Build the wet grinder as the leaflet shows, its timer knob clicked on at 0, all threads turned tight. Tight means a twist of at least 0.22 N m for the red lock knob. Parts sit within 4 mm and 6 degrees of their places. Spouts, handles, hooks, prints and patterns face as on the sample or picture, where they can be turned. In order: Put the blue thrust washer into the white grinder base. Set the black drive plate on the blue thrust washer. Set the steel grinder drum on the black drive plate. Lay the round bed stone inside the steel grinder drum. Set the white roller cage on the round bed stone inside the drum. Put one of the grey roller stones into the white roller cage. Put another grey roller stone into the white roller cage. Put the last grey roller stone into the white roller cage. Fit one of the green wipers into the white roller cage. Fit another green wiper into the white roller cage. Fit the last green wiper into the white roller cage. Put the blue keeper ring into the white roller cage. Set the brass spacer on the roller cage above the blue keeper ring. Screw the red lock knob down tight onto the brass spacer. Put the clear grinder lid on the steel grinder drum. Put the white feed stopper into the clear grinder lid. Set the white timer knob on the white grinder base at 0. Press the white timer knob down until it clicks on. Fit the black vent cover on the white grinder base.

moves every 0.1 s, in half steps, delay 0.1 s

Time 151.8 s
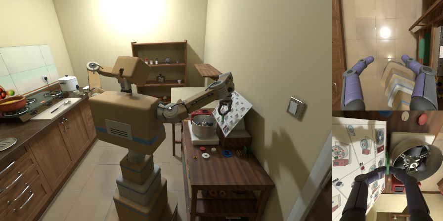C526 R605639513500598521400500502000t500492644i500507646e571571457 L405634589500594534600500500065t500541646i500459646e355554553

R497448497e497462511 L496450498e495502527
R496446498e494454514 L496446498e499484517
R496448498e495456513 L499450499e504468507
R496456498e497458511 L499456499e506460503
R497462497e498460507 L499462499e506460503
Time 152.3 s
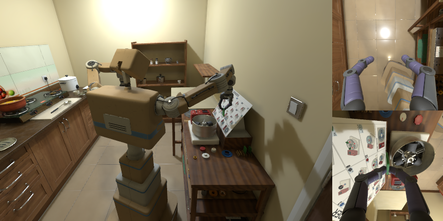C526 R605626513500598521400500502000t500492644i500507646e571560458 L405622589500594534600500501065t500541646i500459646e354549556

R497472497e501468504 L499474499e504468504
Ri500461471
hold
L496498498
hold
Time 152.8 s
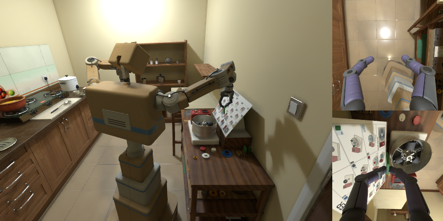C526 R605623513500598521400500502000t500492644i500507646e571556457 L405619590500594534600500501065t500541646i500459646e354545556

hold
B498499502
B489494510
B476487522
B463480533
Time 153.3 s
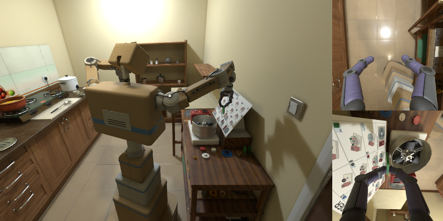C526 R604623514500598520400500499000t500492644i500507646e572556455 L401619584499594534600500504065t500541646i500459646e352544548

B457477539
B458477538
B466482531
B480489519
hold
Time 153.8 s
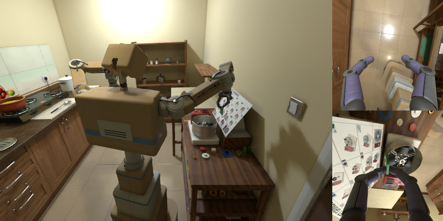C526 R599623510497598521401500488000t500492644i500507646e573556452 L390618556495594534599500515065t500541646i500459646e345545517

hold
hold
hold
hold
hold
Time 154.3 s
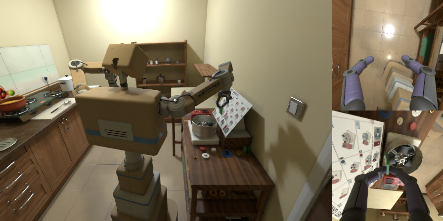C526 R599623511497598521401500488000t500492644i500507646e574556450 L390618557495594534599500515065t500541646i500459646e344544517

hold
hold
hold
hold
R485504511
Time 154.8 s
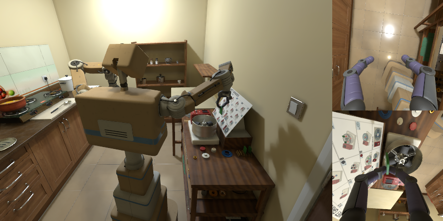C526 R599623511497598521401500488000t500492644i500507646e573556451 L390619557495594534599500515065t500541646i500459646e345544517

R475514529500502500500e489502524
R463526548500506500500e485506536
R451534562500508500500
R445542570500508500500
R446544574501510499500
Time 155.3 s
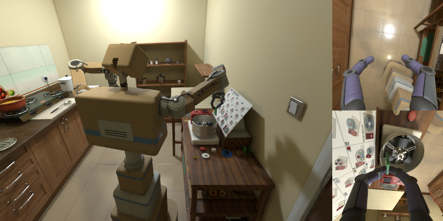C526 R589631525498598520400500492000t500492644i500507646e569559461 L390619557495594534599500515065t500541646i500459646e345544517

R448548573501510499500
R449554572503510500500
R452560566503508500500
R458566558500506500500
R469566540500504500500
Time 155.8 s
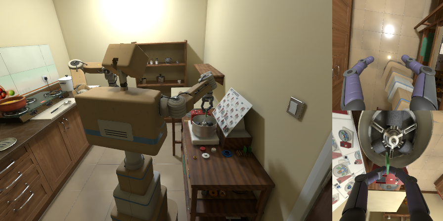C526 R577647543500598520400500500000t500492644i500507646e557570478 L390619557495594534599500515065t500541646i500459646e344544517

R482558522
R494548505503502500500
R497536497
R499520493
hold
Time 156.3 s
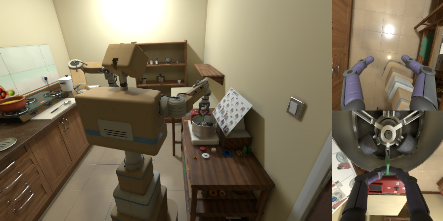C526 R574659547500598521400499502000t500492644i500507646e554578482 L390618557495594534599500515065t500541646i500459646e344544517

R499496496
hold
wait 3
R499498493
R499498490
hold
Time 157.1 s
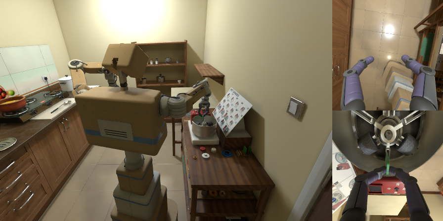C526 R575659547500598521400499502000t500492644i500507646e554578481 L390619557495594534599500515065t500541646i500459646e344544517

hold
hold
hold
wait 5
R499502496501498507500
R499504499501494513500
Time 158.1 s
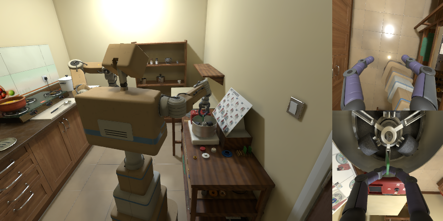C526 R575660546498598521400498501000t500492644i500507646e554578482 L390619557495594534599500515065t500541646i500459646e344544517

R499502499501496510500
R496498498501498504500t500524486i500461470
hold
hold
hold
hold
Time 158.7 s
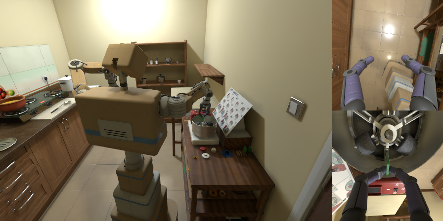C526 R575660547493597521400493499000t500492644i500507646e551581484 L390619557495594534599500515065t500541646i500459646e344544517

hold
R496504493
R496508493499500499500
R496512493
R497510494
R497506494
hold
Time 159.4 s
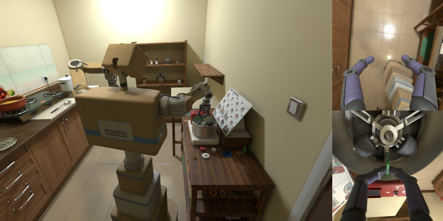C526 R575663547493598520400493499000t500492644i500507646e550583484 L390619557495594534599500515065t500541646i500459646e344544517

R497496494500500500500
hold
hold
hold
hold
R496504493
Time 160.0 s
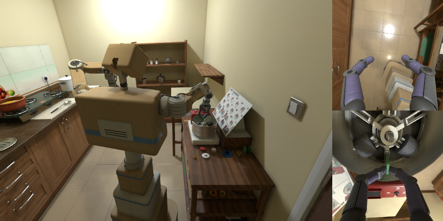C526 R575663547493598520400493499000t500492644i500507646e549583485 L390619557495594534599500515065t500541646i500459646e344544517

R496508493
R497510494
R497510494
hold
hold
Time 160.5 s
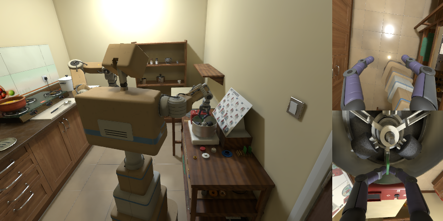C526 R575666547493598520400493499000t500492644i500507646e549585485 L390619557495594534599500515065t500541646i500459646e344544517

hold
Rt500521489i500465476
R497496494t500509496i500484492
R497494494t500499500i500501500
Rt500497500i500503500
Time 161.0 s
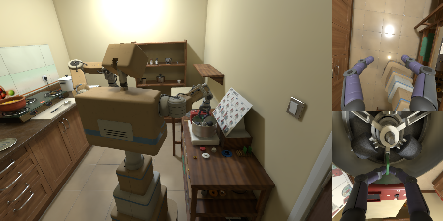C526 R574666547493598520400493499002t500490645i500508646e549585485 L390619557495594534599500515065t500541646i500459646e344544517

Rt500496500i500504500
R497496491t500492500i500508500
Rt500493501
Rt500497501
R497496494
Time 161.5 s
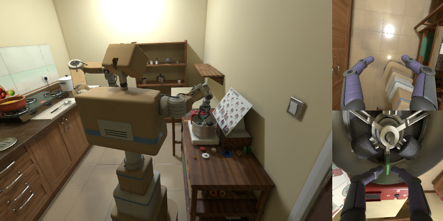C526 R575666547493598520400493499019t500482646i500517646e549584485 L390619557495594534599500515065t500541646i500459646e344544517

hold
R496486496t500496500i500504500
R496466493
R495440488
R494414481
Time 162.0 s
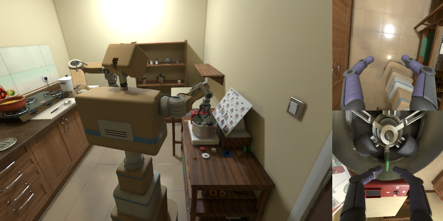C526 R574659547493598520400493499026t500479646i500521646e551580484 L390619557495594534599500515065t500541646i500459646e344544517

R490410460498500504500i500501500
R488424429498500507500
R496440405498500507500e583452407
R508456394497500508500e569460403
R521470390495500510500e554474409
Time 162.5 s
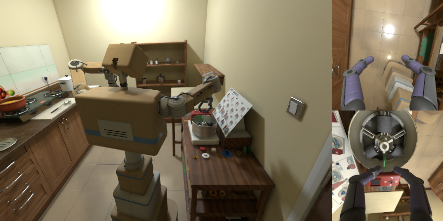C526 R574641529490597520401490499027t500478646i500521646e570565463 L390618557495594534599500515065t500541646i500459646e344544517

R534480395495500510500e543490417
R545486398e532492423
R555490400497500506500e525494430
R563494406
R568498415497500500500
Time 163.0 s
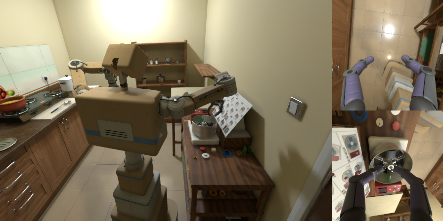C526 R587638504484597518401484499027t500478646i500522646e579564441 L390618557495594534599500515065t500541646i500459646e344545517

R574504418497500497500
R575508425499500493500
R579514429500502489500
R582518435501502486500
R583526439499500484500
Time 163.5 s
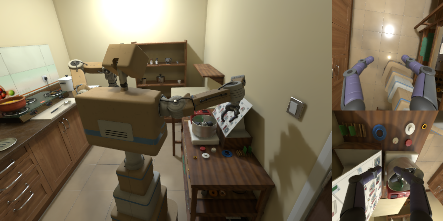C526 R609641485490598519400490500027t500478646i500522646e582567430 L390618557495594534599500515065t500541646i500459646e345545517

R584534444499500482500
R582544451501500480500
R579556459502502479500
R571570467502502479500e504548502
R560582477501502480500e504556507
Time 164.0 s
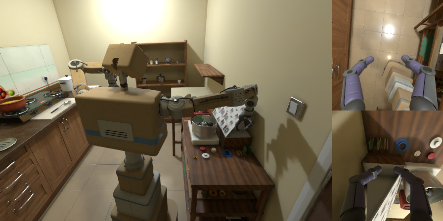C526 R631655474505598520400506500027t500478646i500522646e583575429 L390618557495594534599500515065t500541646i500459646e344544517

R546592488502502482500e504552507
R525594501502500485500
R511580506502500487500
R500562508
R494534508
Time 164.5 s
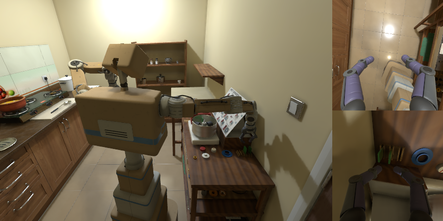C526 R638677473516597520401516501027t500478646i500522646e583586431 L390618557495594534599500515065t500541646i500459646e344545517

R494512503503500497500
hold
hold
R496496501500500500500
hold
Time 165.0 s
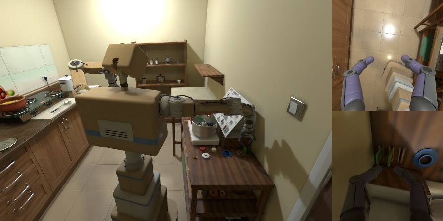C526 R638679473517596521402518501027t500478646i500522646e583587431 L390618557495594534599500515065t500541646i500459646e344545517

hold
hold
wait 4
R496496501
hold
R496496501
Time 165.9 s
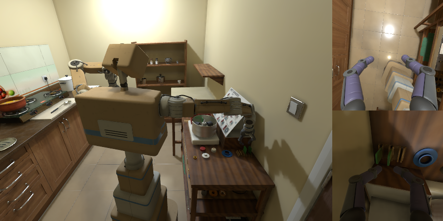C526 R638679474517596521402517501027t500478646i500522646e583587431 L390618557495594534599500515065t500541646i500459646e345545517

hold
hold
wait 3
R496512501500502500500
R494528503
R494538503
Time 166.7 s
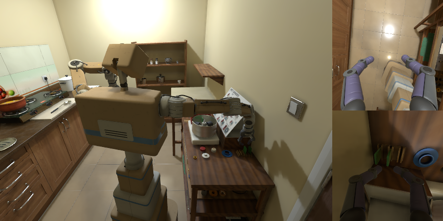C526 R637683474517596520401517502027t500478646i500522646e583589433 L390618557495594534599500515065t500541646i500459646e345545517

R494540500
R496530498
R499518499
R499506499
R496500498
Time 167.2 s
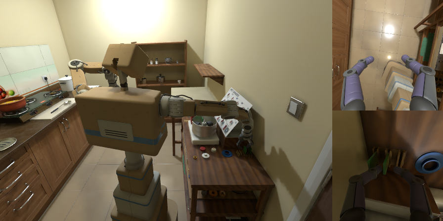C526 R637691475517596520401517502027t500478646i500522646e581594436 L390618557495594534599500515065t500541646i500459646e344545517

hold
hold
Rt500505500i500495500
hold
Rt500505500i500495500
Rt500505500i500495500
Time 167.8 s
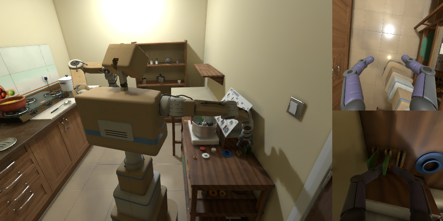C526 R637691474517596520402517502019t500483646i500518647e582594436 L390618557495594534599500515065t500541646i500459646e345544517

Rt500505500i500495500
Rt500505500i500495500
Rt500505500i500495500
Rt500505500i500495500
Rt500499500i500495500
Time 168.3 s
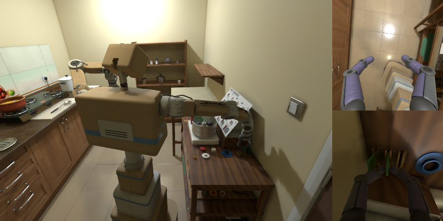C526 R637691474517596520402517502005t500490646i500511647e582594436 L390618557495594534599500515065t500541646i500459646e345544517

Rt500505498i500493497
Rt500516492i500478488
Rt500527484i500466477
Rt500528482i500463473
Ri500462473
